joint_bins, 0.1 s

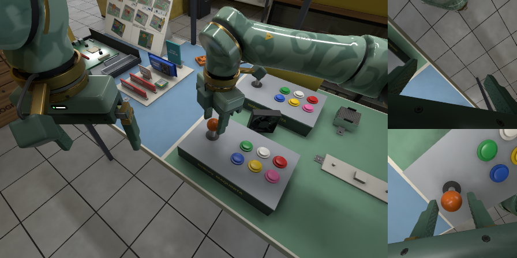R joints 97 21 -86 98 -130 114 99, 479 -51 109, 1 1 -100, -87 -49 -1, 48. L joints 131 45 -103 132 144 -100 114, 350 160 201, 0 0 -100, 0 100 0, 110. Torso joints 284. Base. Camera 165 0 464, 63 0 -77, 0 -100 0

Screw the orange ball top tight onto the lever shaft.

133 135 131 143 131 134 133 139 128 127 128 128 128 128 128 255 128 128 128 128
